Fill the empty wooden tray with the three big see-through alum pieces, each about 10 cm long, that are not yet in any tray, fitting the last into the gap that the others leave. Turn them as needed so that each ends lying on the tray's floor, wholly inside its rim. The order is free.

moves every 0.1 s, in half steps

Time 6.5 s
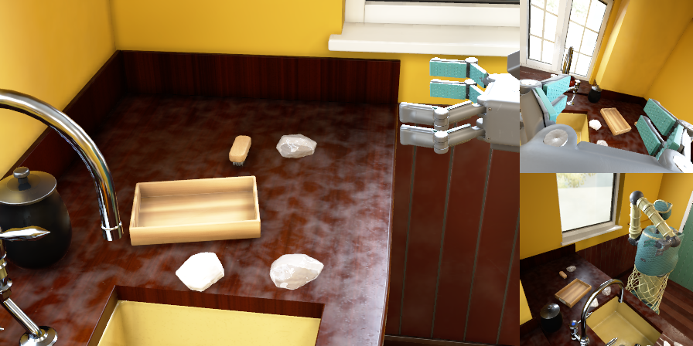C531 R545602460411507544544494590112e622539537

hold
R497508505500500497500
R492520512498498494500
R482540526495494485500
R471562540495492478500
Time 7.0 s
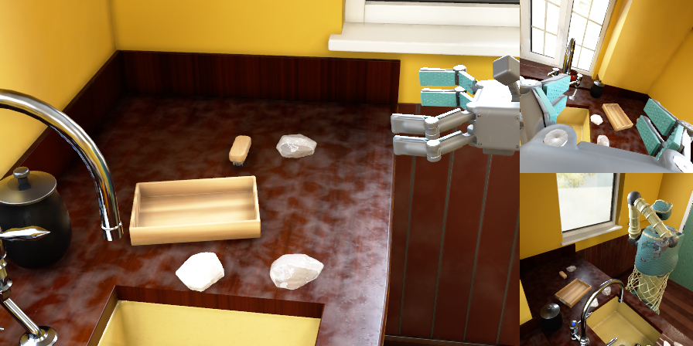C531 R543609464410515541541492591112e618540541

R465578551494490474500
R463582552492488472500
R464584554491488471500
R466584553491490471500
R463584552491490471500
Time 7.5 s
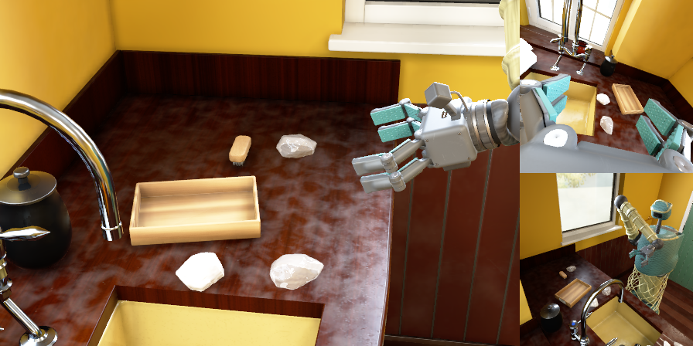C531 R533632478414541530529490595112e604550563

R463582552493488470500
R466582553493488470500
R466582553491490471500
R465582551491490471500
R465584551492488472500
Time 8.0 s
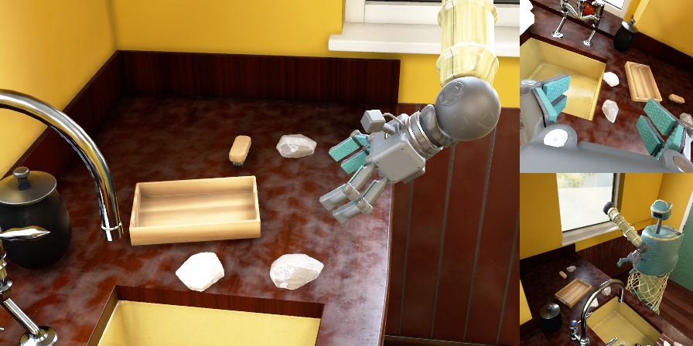C531 R523655493426565518516491598112e594566587

R466584553492488472500
R466582553491488471500
R465582551491490471500
R465580551492490472500
R466580550492488472500
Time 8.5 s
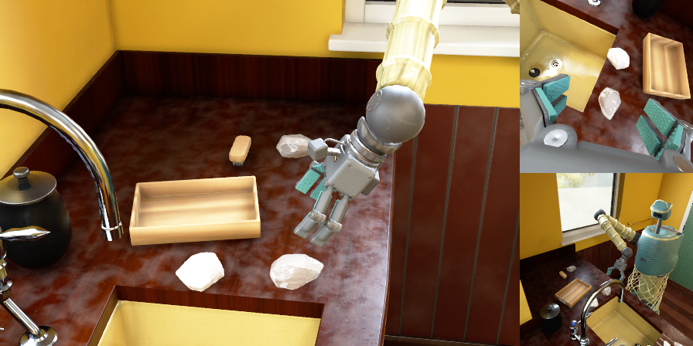C531 R513678507445583505503496600112e588584607

R468578548492488472500
R474562540493492477500
R482542528495496485500
R492522515498498491500
R498506504500498497500
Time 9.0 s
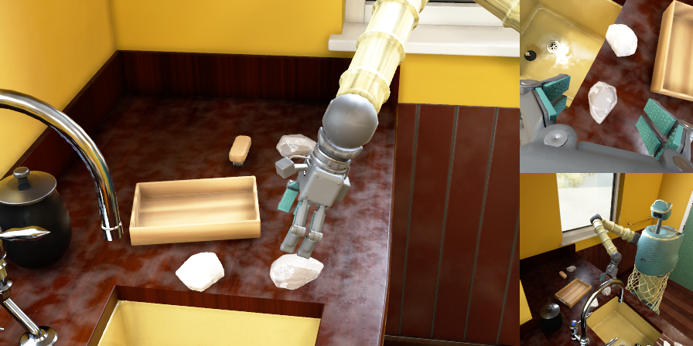C531 R508691516459591499497500600112e586597616

hold
hold
hold
hold
R496514498500500500489
R492530499500502500500
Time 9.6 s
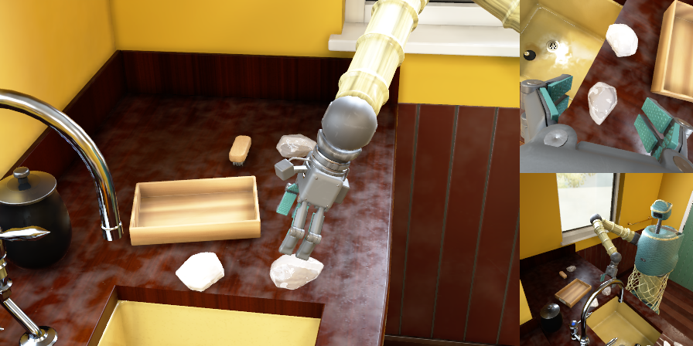C531 R508693516459591499497500600101e585597616

R488544502
R490550501e480532498
R494552500
R496550501
R497542500
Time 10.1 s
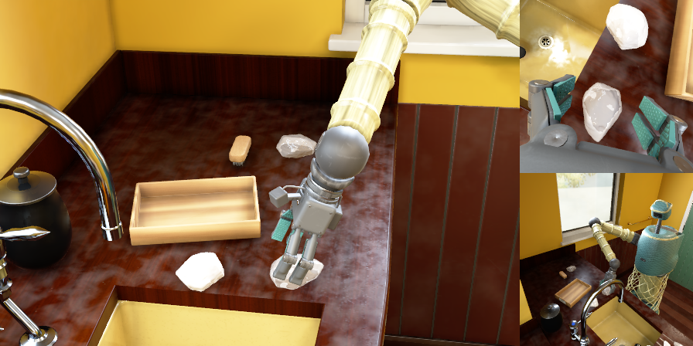C531 R505706516459591499498500600101e580605615

R499532498
R500518500
hold
hold
R500498500500500500460
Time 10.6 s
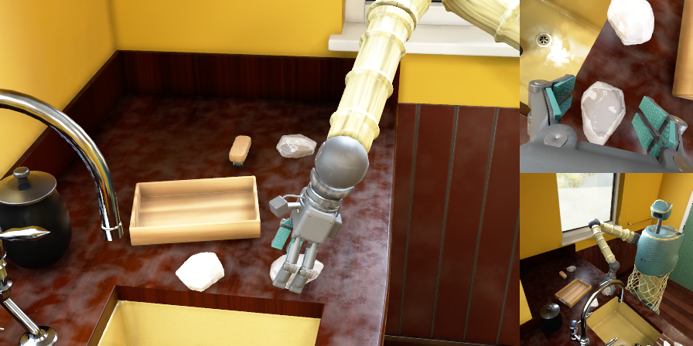C531 R505710516459591499498500600101e579607615

hold
hold
hold
hold
hold
R500484500
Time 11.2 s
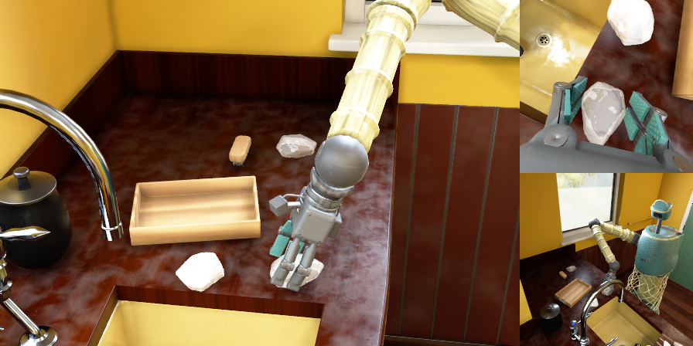C531 R505710516459591499498500600072e579607615

R500464500500502500500
R500442500500508500500
R498430501500516500500
R491434511500524500500
R480448525500532500500
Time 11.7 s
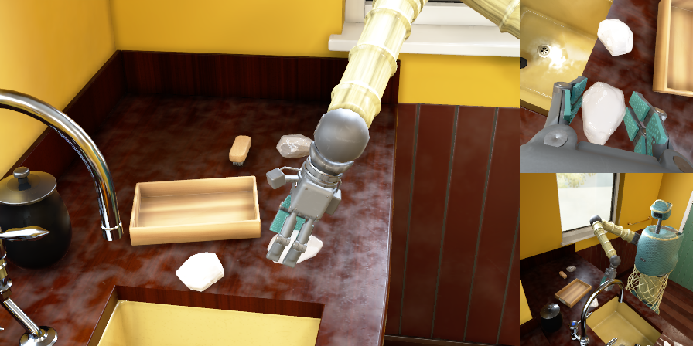C531 R504695517459591504509500600072e583599614

R468468543500538500500
R459484556502538499500
R452494561502538499500
R449496564500538500500
R451498566501536502500e494512502
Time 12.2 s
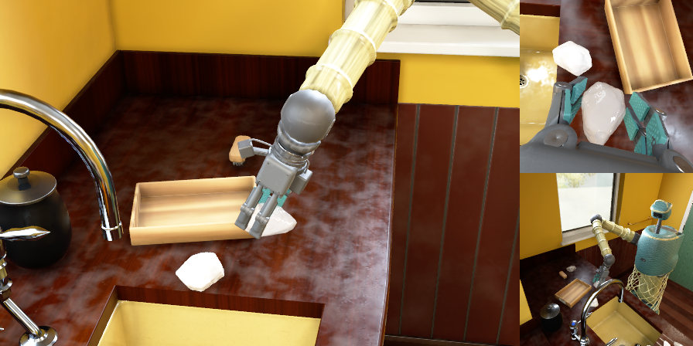C531 R494691531463591517541500591072e583597613

R451498566501536502500
R451498566500538500500
R451498566500538500500
R451498566501536502500
R451498566501536502500
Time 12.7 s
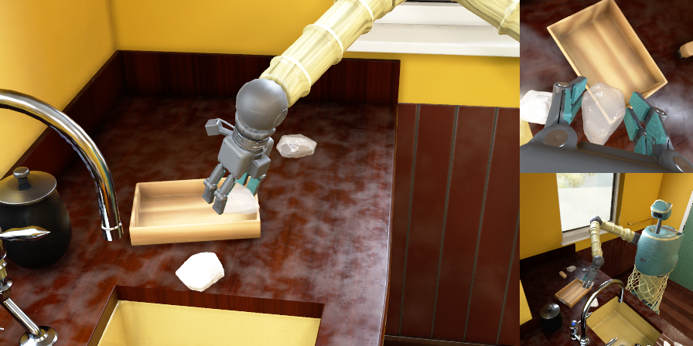C531 R480691550471591529570500571072e580601612

R451498563500536500500
R449498564500536500500
R451498566501536502500
R452500561501536502500
R462512551500536500500
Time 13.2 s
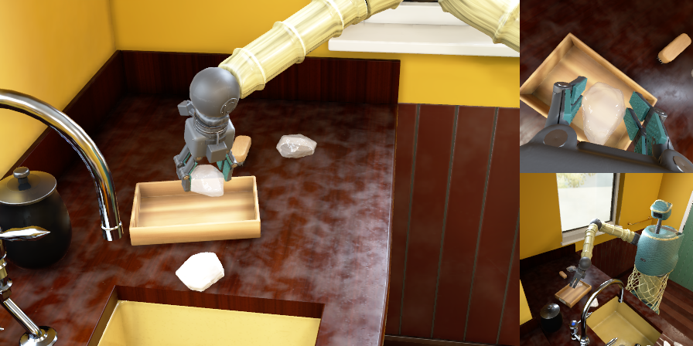C531 R465691570484591537592500539072e575606607

R471524537501534502500
R483530520503526500500
R495524507501516502500
R502512499500508500500
R502500499500502500500
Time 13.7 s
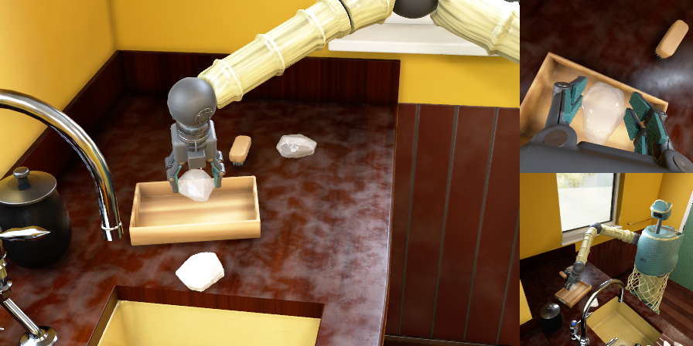C531 R461698576492591541598500519072e570611603

hold
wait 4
R502496499
hold
hold
hold
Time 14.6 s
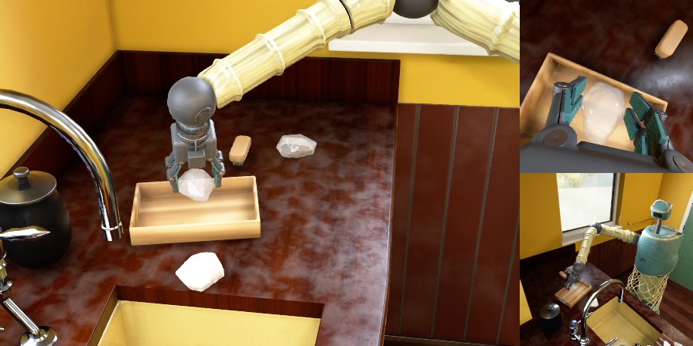C531 R461698576492591541598500519072e570611603

R502506499
R502514499
R502522499
R500526500
R500526500
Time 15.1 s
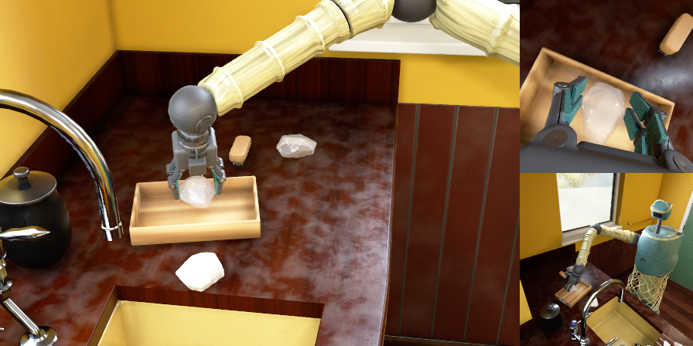C531 R461703576492591541598500519072e569613603

R502524499
R502520499
R502516499
R502510499
R502504499
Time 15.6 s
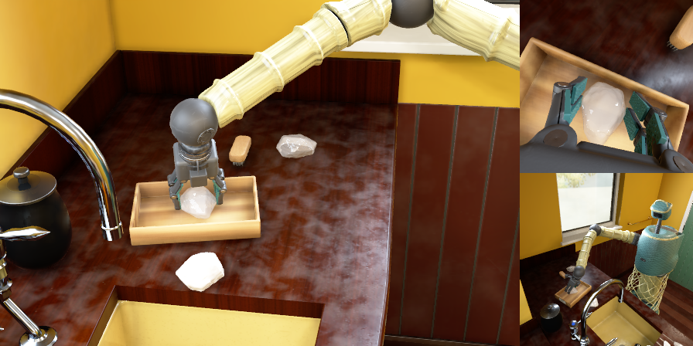C531 R461708576492591541598500519072e568616603

hold
hold
R500502500500500500510
hold
hold
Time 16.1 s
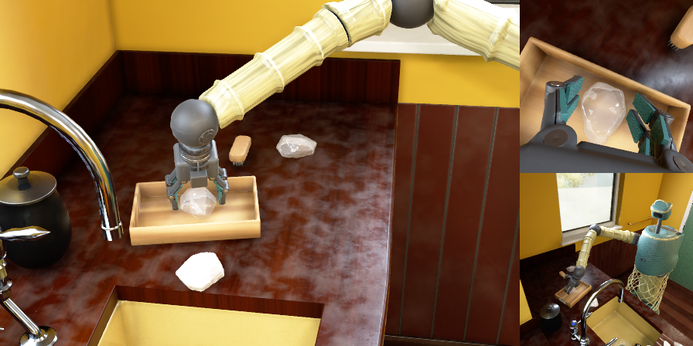C531 R461709576492591541598500519083e568616603

hold
R502490499
R502474499
R502454499
R502436499
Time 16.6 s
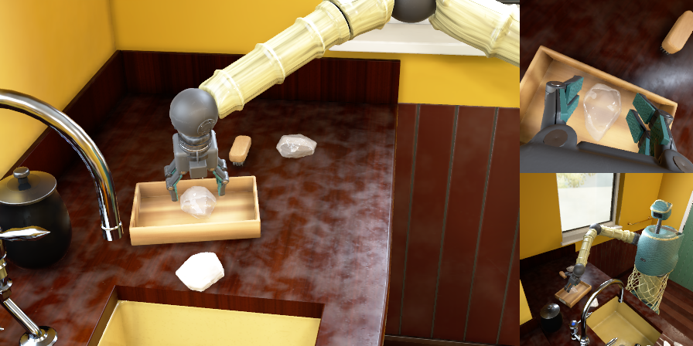C531 R461703576492591540598500519083e569613603

R511428509500500500529
R530426529500502500500
R551442551500504500500
R566466565
R572486573500504497500e563484577
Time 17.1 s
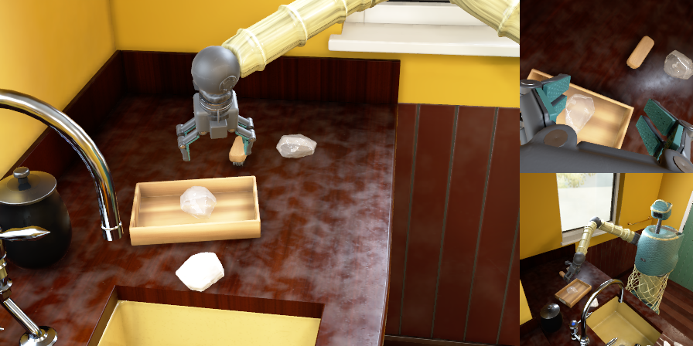C531 R471687585492591541598501517112e581603614

R575492576
R575494576
R576492574500504500500
R576490574
R576492574502504499500
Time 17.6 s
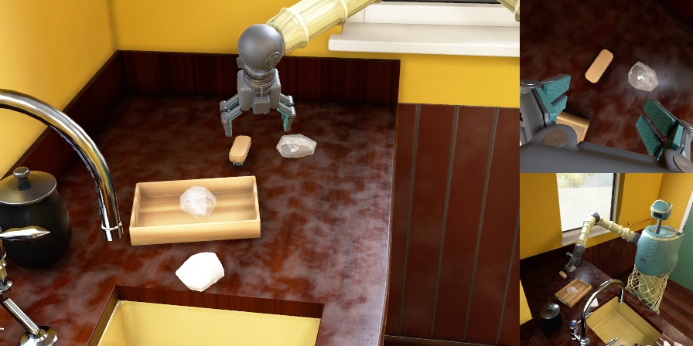C531 R494685608493591541599501515112e600600634

R576492574
R575492576500504497500
R569504572
R560526567502504499500
R541538552
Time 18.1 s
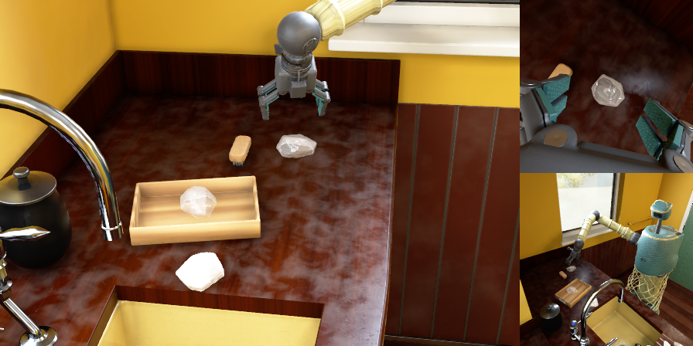C531 R513687628495591541599500512112e621602650

R521540527e515526521
R505528509
hold
hold
hold
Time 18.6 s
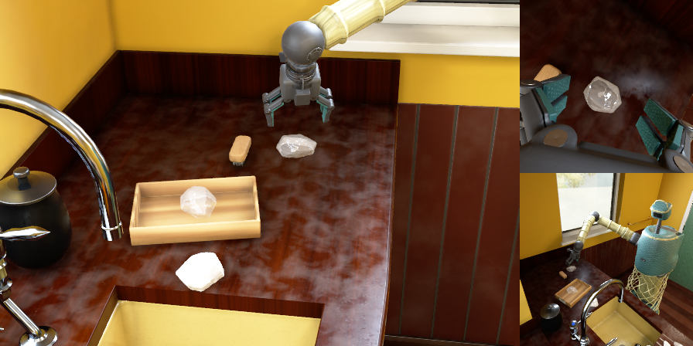C531 R514692630495591542599500511112e623605653

hold
R500500500
hold
hold
R499500498
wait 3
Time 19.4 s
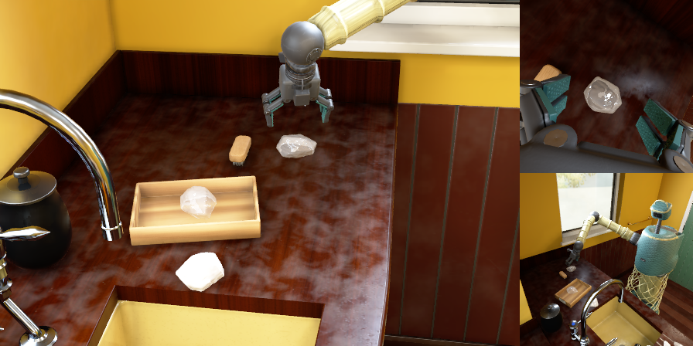C531 R514692630495591542599500511112e623605653

R501512507500504500500
R499526514500508500500
R499540517500508500500
R500548516500506500500
R501550510
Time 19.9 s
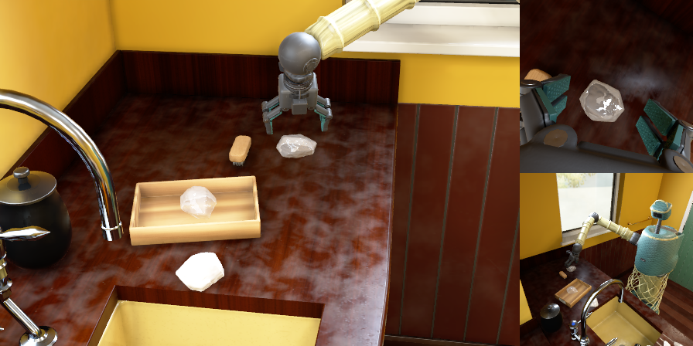C531 R514701634498591542600500506112e621608653

R501548504
R498542501
R500532500
R502516499
R502504499
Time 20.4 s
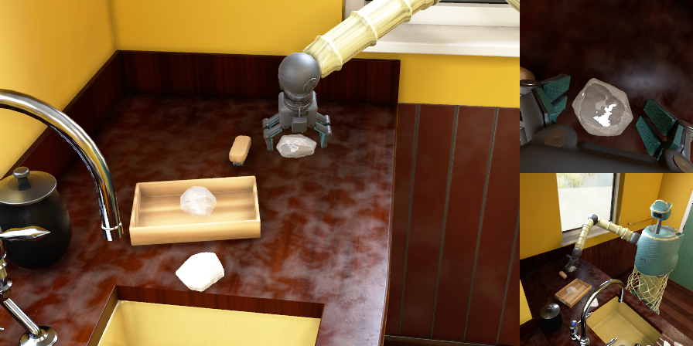C531 R514711635498591542600500506112e618612654

hold
R499498498500500500469
hold
hold
R502500499
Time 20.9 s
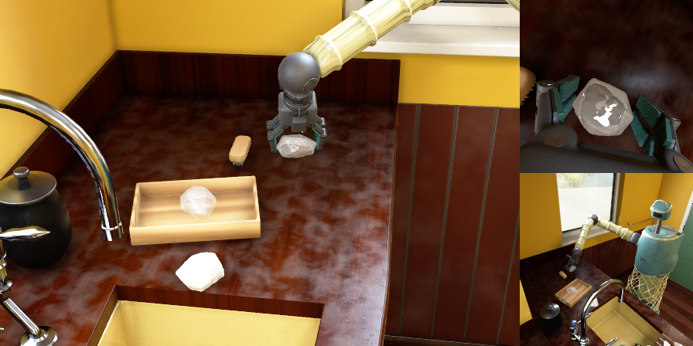C531 R514710635498591542600500506092e618612653

hold
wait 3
R502484499
R502464499
R500440497500492500500
R498426491500484500500
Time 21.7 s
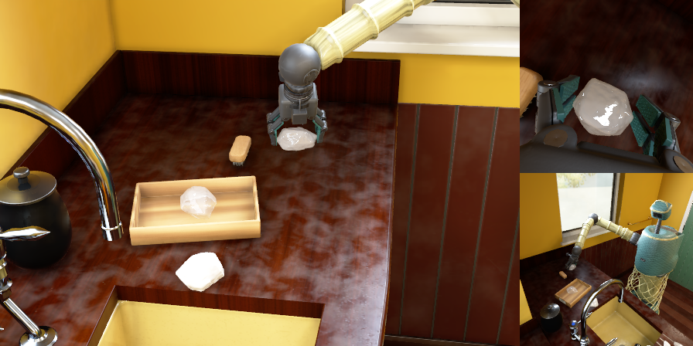C531 R514704635497591542600500508092e621610654

R490430479500474500500
R481446466500466500500
R473468450500464500500
R466484435501464502500
R462494425501462502500e470498483
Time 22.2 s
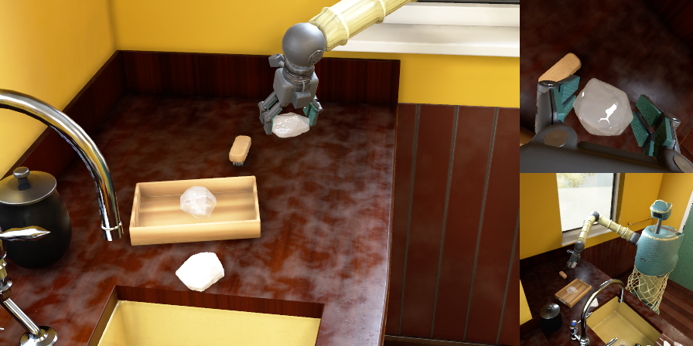C531 R508692624484591539593500538092e621604652

R460496422500462500500
R460498422498462501500
R461498423498464501500
R461498420498462501500
R461498420498462501500
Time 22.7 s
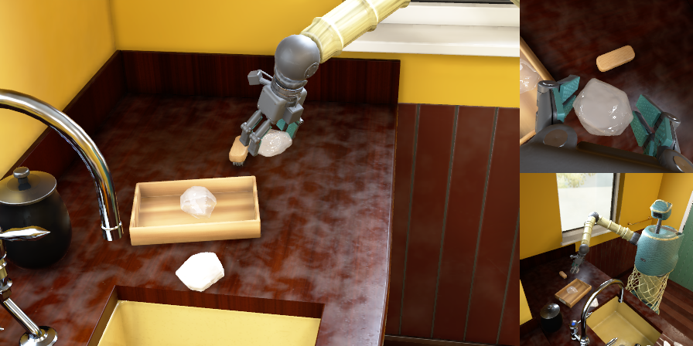C531 R498692605473591532576500565092e611603645

R460498422500462500500
R460496422500462500500
R461498420498464501500
R461498420498464501500
R461498423498462501500
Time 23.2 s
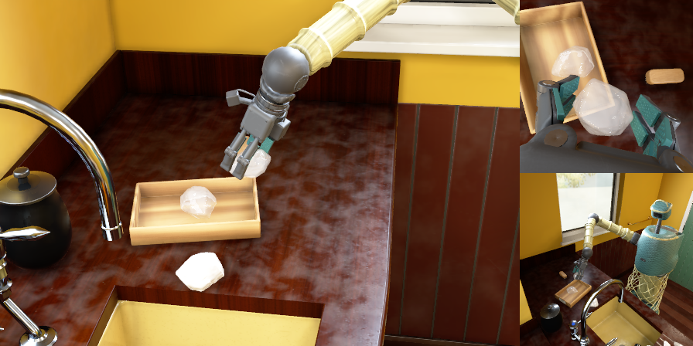C531 R485692581463591519545499589092e601603637

R462500425498462501500
R468512438498464501500
R477524451500466500500
R487528472498474501500e486530502
R494524490498484501500
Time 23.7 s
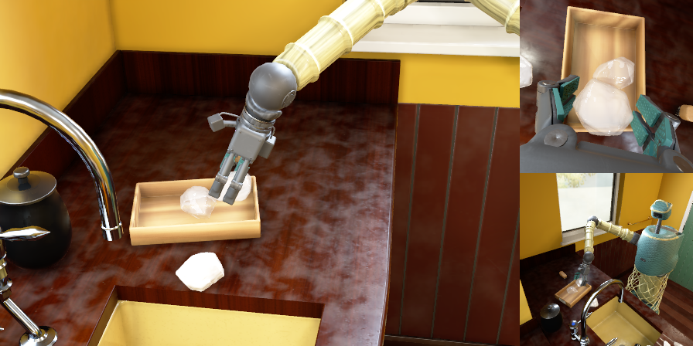C531 R478696566459591506514499599092e593608633

R500514500500492500500
hold
hold
hold
hold
